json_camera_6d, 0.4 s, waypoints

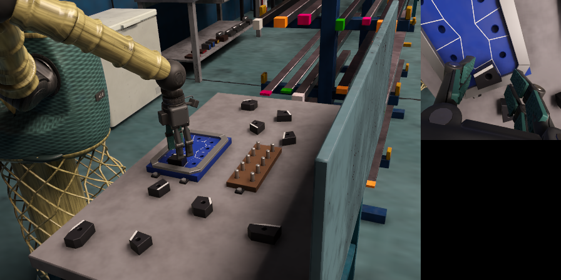R -92 24 1272, 8 88 46, 43 39 -82, 61. Base. Camera 687, -8 -88 -47
{"arm": {"position": [-0.092, 0.024, 1.272], "rotation": [0.900, -0.264, 0.347, 0.428, 0.387, -0.817], "gripper": 0.061}, "base": [0.000, 0.000, 0.000]}

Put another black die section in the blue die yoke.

{"arm": {"position": [-0.181, 0.082, 1.170], "rotation": [0.966, -0.186, 0.181, 0.246, 0.427, -0.870], "gripper": 0.094}, "base": [0.000, 0.000, 0.000]}
